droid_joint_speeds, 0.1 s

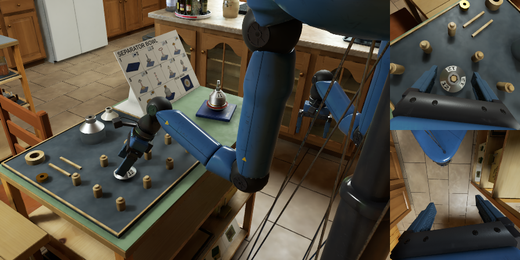R joints 17 -9 115 0 -107 31, 360 -302 879, -2 1 -100, 75 66 -1, 94. L joints 25 -5 116 -23 -86 -139, 410 462 940, 20 52 -83, 94 -35 0, 81. Torso joints 750. Base. Camera -429 647 1579, 75 -40 -53, -45 -89 2

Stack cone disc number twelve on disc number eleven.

[0.00, 0.00, 0.00, 0.00, 0.00, 0.00, 0.00, -0.01, -0.04, -0.16, -0.02, 0.18, 0.09, 0.13, 0.000, 0.000, 0.000, 0.00]
